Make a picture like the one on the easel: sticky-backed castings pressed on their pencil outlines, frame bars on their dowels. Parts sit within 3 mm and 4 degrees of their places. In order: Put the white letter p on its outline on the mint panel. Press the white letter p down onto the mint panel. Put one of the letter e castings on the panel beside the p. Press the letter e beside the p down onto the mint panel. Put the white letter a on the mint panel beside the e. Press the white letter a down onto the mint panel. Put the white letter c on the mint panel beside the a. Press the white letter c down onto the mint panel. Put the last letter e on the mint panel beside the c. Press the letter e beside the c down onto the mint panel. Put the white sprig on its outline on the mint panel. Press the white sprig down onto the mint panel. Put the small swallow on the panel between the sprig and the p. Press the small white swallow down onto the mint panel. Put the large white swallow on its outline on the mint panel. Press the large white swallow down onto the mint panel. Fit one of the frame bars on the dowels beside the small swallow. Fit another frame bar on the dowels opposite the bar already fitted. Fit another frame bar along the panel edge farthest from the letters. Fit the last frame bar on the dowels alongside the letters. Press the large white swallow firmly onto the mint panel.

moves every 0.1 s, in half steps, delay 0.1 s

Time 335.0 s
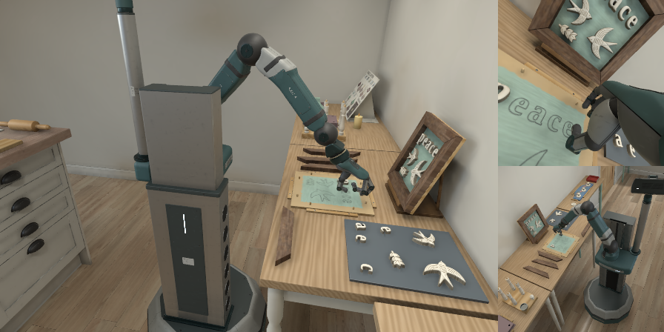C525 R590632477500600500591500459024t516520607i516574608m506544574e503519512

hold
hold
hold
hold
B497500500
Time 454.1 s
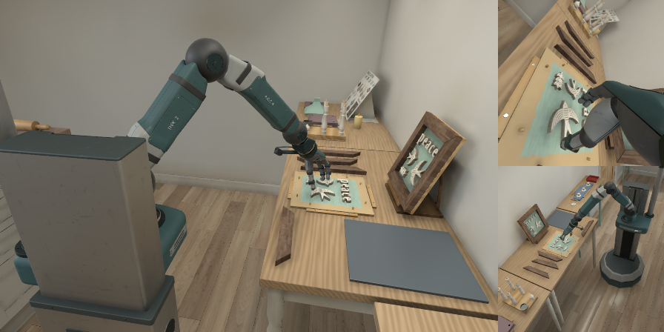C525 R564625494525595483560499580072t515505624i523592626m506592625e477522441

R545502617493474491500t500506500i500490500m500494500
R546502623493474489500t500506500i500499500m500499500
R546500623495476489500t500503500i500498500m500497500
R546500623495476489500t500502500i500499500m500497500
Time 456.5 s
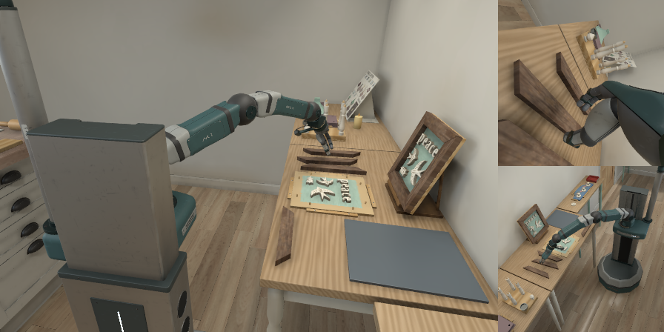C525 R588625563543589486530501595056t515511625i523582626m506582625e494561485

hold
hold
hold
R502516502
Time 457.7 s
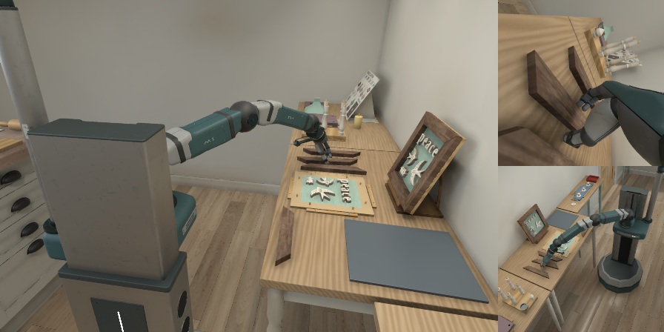C525 R588637564543589486531500595056t515511625i523582626m506582625e496567487

Rt500506500i501495500m500494500
Rt500512500i501489500m500488500
Rt500512500i501488500m500488500
Rt500511500i501488500m500489500
Rt500498500i500494500m500500499
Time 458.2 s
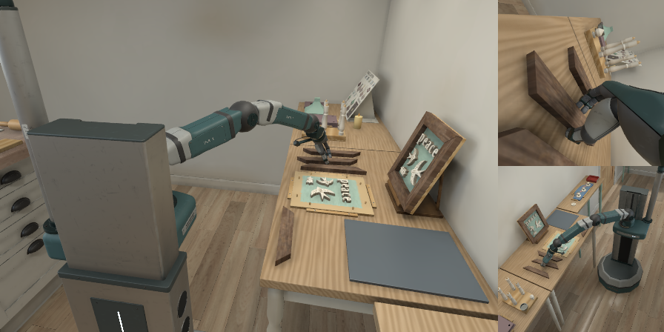C525 R588637565543589487531499595039t515520625i523576626m506573625e495567487

Ri500493499m500501499
Rt501514496i500493498m500492497
Rt502529492i499486496m499485496
Rt504539486i498482494m499480493
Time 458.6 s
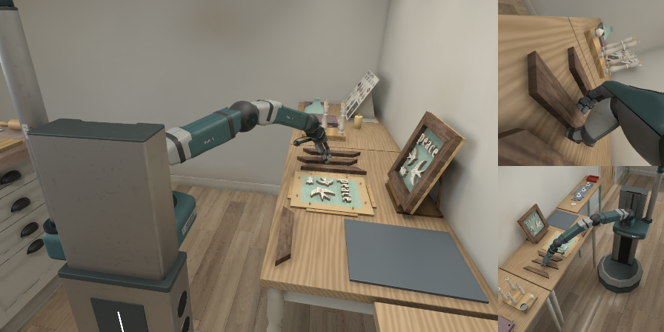C525 R588637565543589487531499595036t515520625i523569625m506572625e495567487

Rt503536487
Ri498481494
hold
hold
R502482498
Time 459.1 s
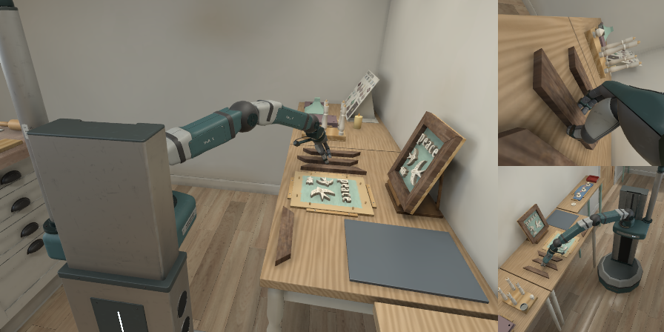C525 R588637565543589487531499595032t516523624i523569625m506571625e495567487

R500458498t502533488i499482495
R496438498
R488440497500498500500t501526492i499487496m500486495
R476460498498496500500t501524493i498488497
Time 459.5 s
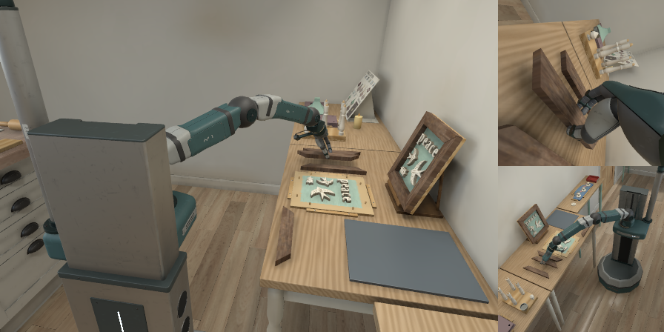C525 R588629564543589486531500595032t516523624i524569625m506571625e495563486

R468484497498496500500t501527492i498487496m499485495
R474496496498496500500t501530491i498485496m499484495
hold
Rt502530490
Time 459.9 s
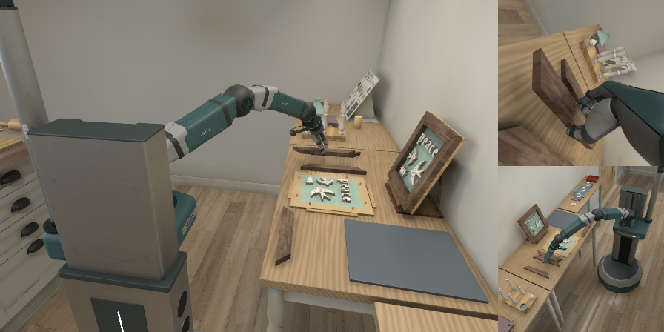C525 R583625563544589486528501596032t515522624i524569625m507571625e492554485

hold
Rt502529491i498486496m499485494 B499500500
B490500500
B475500500
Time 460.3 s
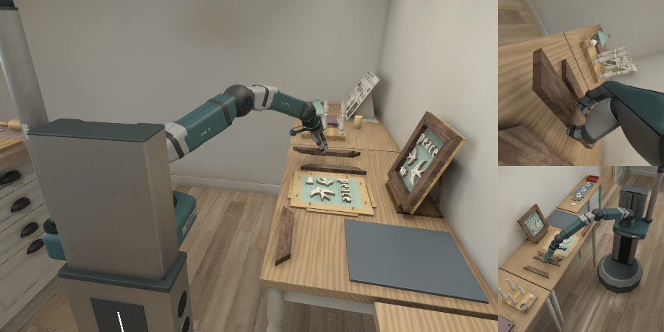C525 R583625563544589486528501596032t515522624i523569625m507571625e492554485

B459500500
B450500500
B448500500
B456500500
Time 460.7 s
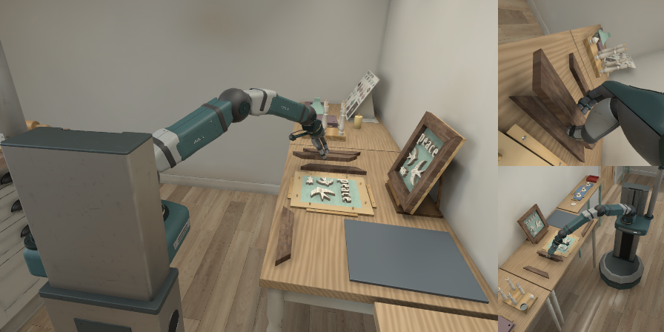C525 R579625544544589486528501596032t515522624i523569625m506571625e488554466

B471500500
R500502504 B488500500
hold
hold
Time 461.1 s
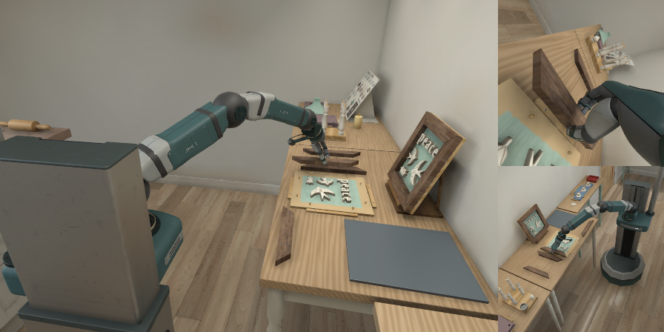C525 R578625537544589486528501596032t515522624i523569625m506571625e487554458

hold
hold
hold
R504506484500502500500
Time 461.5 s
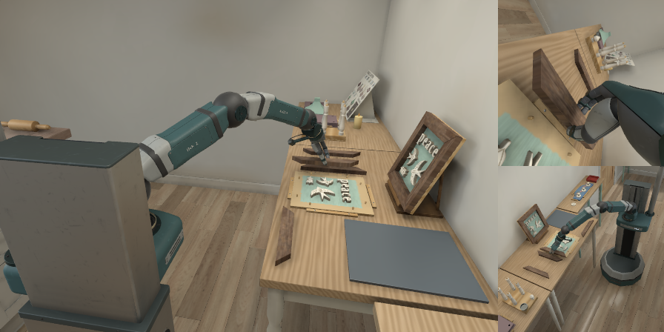C525 R578625537544589486528501596032t515522624i523569625m506571625e487554458

R509512467500504500500
R512516455500506500500
R512518455500506500500
R509520467
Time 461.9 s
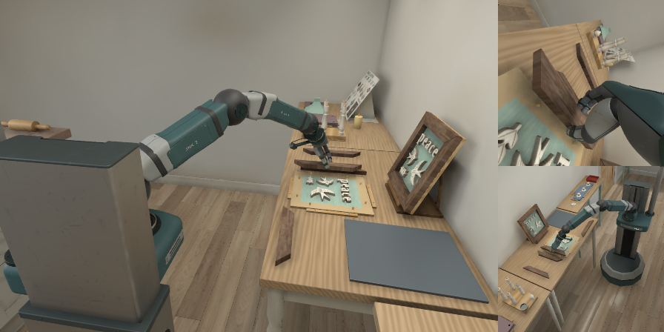C525 R580628530543589485531501595032t515522624i523569625m506571625e487552456

R504520484500502500500
R501518494
R502508498
hold
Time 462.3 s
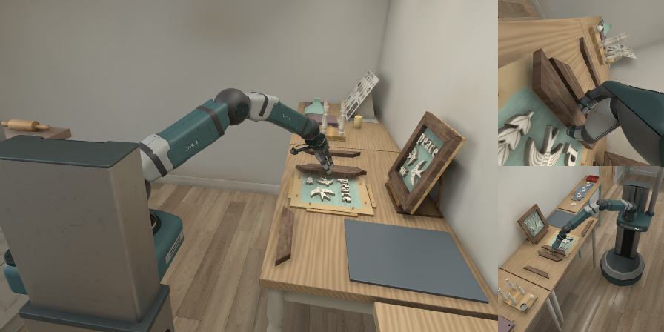C525 R581632527543589484532501595032t515522624i523569625m506571625e488551455

hold
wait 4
R500506500500500498500
R498512500t501530491i499486496m499484494
R498518500
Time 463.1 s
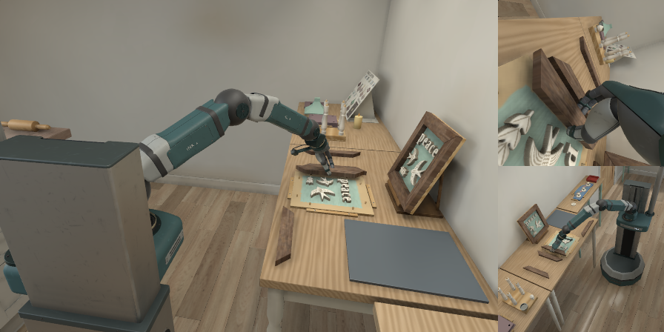C525 R581632527544589485532501595032t515522624i523569625m506571625e488551455

R500518500
hold
hold
R500504500500500500500
hold
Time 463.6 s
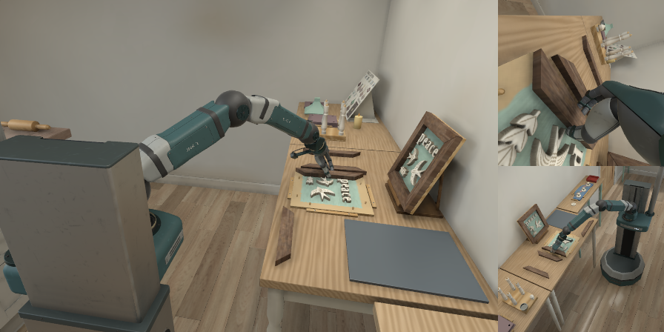C525 R581635527544588485532500595033t515521625i523569625m506571625e489552455

Rt501523494i499490498m500488496
Rt500508499i500497500m500496499
Rt500499500i500501500m500501500
Rt500497500i500503500m500503500
Rt500496500i500505500m500505500
Ri500504500
Rm500501500
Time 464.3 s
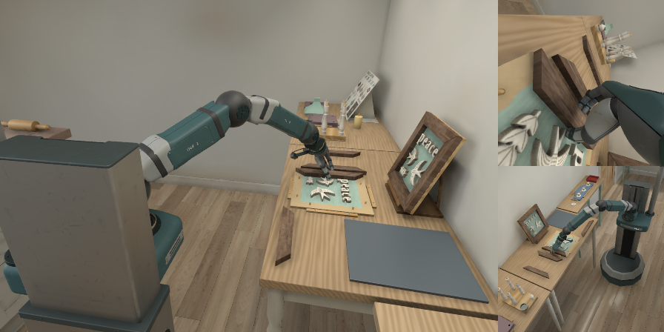C525 R581635527544589485532500595041t515517625i523572625m506575625e489552455

Ri500503500
hold
Ri500503500
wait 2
R500496500
R500490500
R500472498
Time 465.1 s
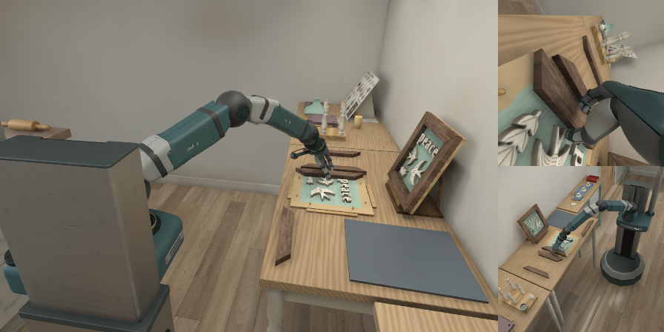C525 R581635527544589485532500595043t515517625i523575625m506575625e489552455

R502458496t500501500i501499500m500501500
R508456481500504500500
R515466465500506502500t500495500i500506500m500507500
R520480458500508502500t500494500i500507500m500507500
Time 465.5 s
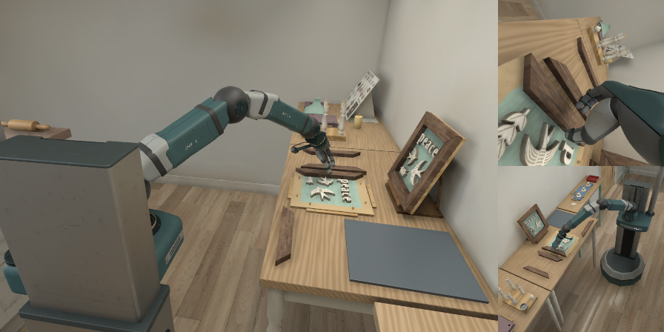C525 R581628526544589484533500594043t515517625i524575625m506575625e488549454

R518492462500508502500
R512498475i500503500
hold
hold
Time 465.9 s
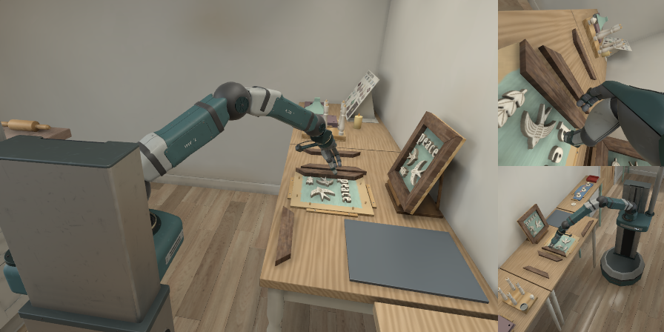C525 R585626518542589482538501593055t515511625i524582625m506582625e489546450

hold
B501500500
B509500500
B524500500
B541500500
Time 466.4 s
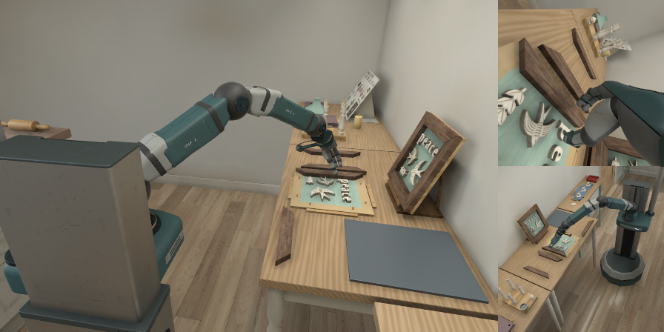C525 R585625519542589482538501593056t515511625i524582625m506582625e489546451

B550500500
B551500500
B543500500
B529500500
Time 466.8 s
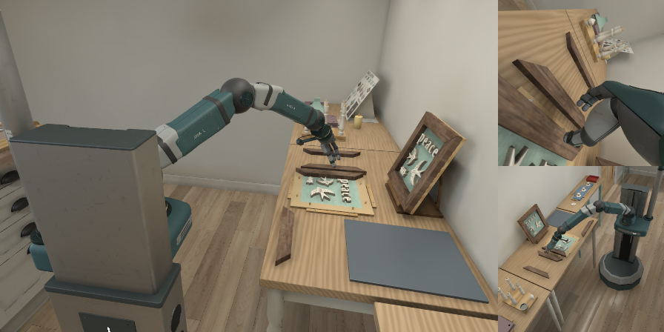C525 R589626540542589482537501593056t515511625i524582625m506582625e493546473

hold
hold
hold
hold
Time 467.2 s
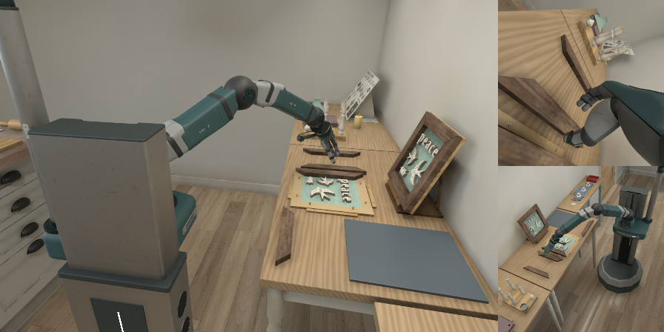C525 R589625544542589482538501593056t515511625i524582625m506582625e493546476

hold
hold
R500514502
R499532508502500500500
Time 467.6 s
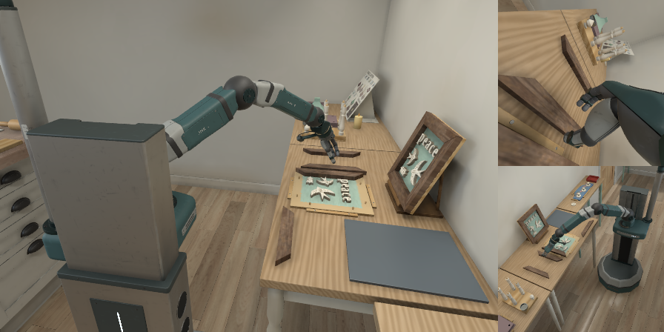C525 R589626544542589482537501593056t515511625i524582625m506582625e493546476

R499542508
R498540504
R498538500
R500534500
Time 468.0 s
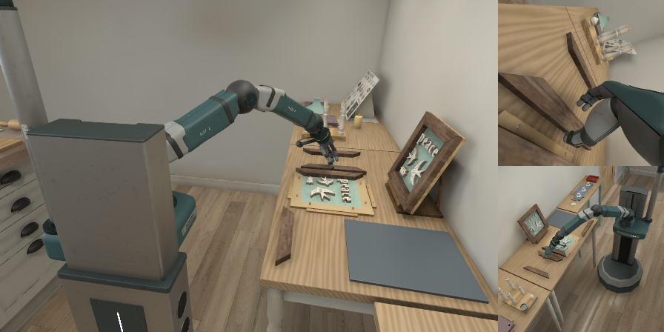C525 R589633546542589483538500593056t515511625i524582625m506582625e495550478

R500522500
hold
hold
Rt500507500i501494500m500494500
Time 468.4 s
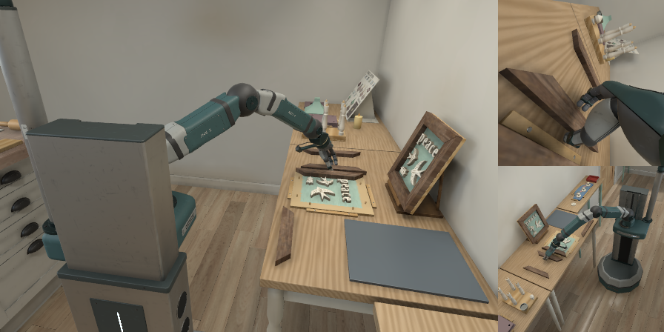C525 R589637546542589483538500593056t515511625i523582625m506582625e495552478

Rt500513500i501488500m500488500
Rm500488500
Rt500499500i500488500m500489500
Rt501505499i500499500m500497499
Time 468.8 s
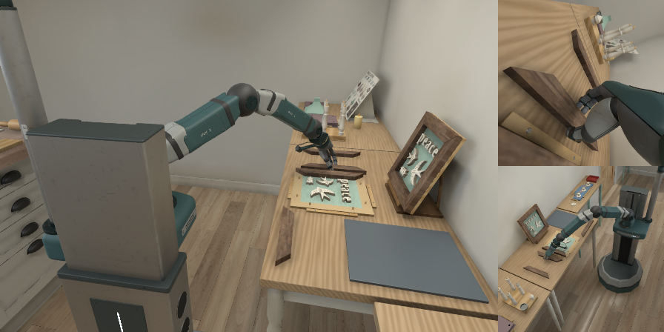C525 R589637546542589483538499593037t515520625i524572625m506572626e495552478

Rt502520495i499495499m500492497
Rt503536488i499490497m500488494
Rt503537486i499487496m500483493
Rt503535487i499483496m499479492
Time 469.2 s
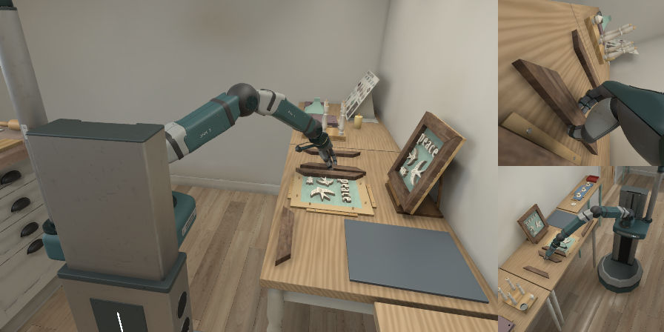C525 R589637546542589483538500593032t516525624i523571625m507573625e495552478

hold
Rt502534487
Ri498483495
hold
R500500496t501532488i498485496m500481493
R500484496
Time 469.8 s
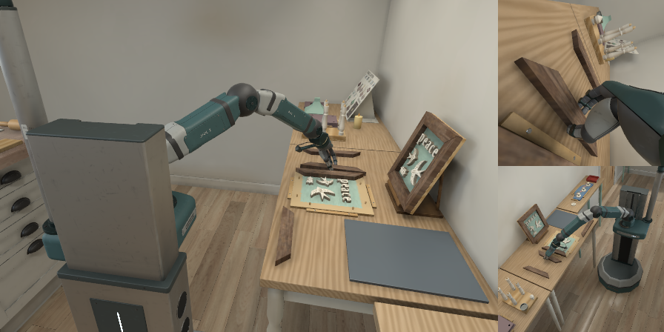C525 R589637546542589483538500593032t516524624i523570625m506572625e495552478

R502462498
R499444508t500526492i500489497m499484495
R494442518500498500500t500522494i500491498m499486496
R488458541500494500500t500525492i499489497m499484494
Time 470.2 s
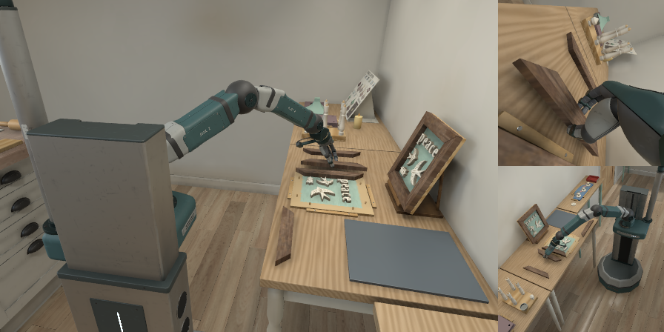C525 R589630547542589483537500593032t516524624i524571625m506572625e493548478

R482476563498490500500t500529491i499487497m500482494
R476494580498488500500t501532489i499486496m500481493
R474498586498486500500t501533488i499485496
R477500572500488498500i498486496
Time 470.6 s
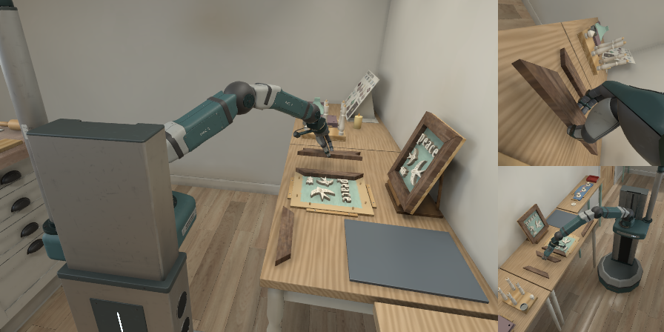C525 R586625557543589485532501595032t515524624i524570625m507572626e493552482

R483500551500492498500
R492498525
hold
Rt502532489
